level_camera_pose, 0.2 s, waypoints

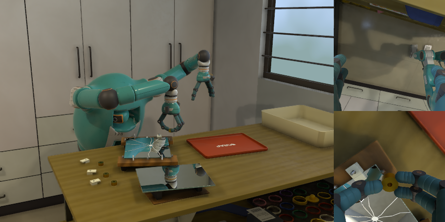R 18 549 1695, 0 100 -1, 90 -1 -44, 16, tips 0 -18 129, 12 16 131, -12 14 130. L 210 469 2117, 0 100 1, -79 0 -61, 126, tips 0 75 145, 12 -74 147, -12 -74 147. Base. Camera 640, 0 26 97, 100 0 0
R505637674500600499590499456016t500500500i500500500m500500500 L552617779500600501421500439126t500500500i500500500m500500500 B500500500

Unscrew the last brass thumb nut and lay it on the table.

R507637672500600499582499443001t500505498i500493496m500497499
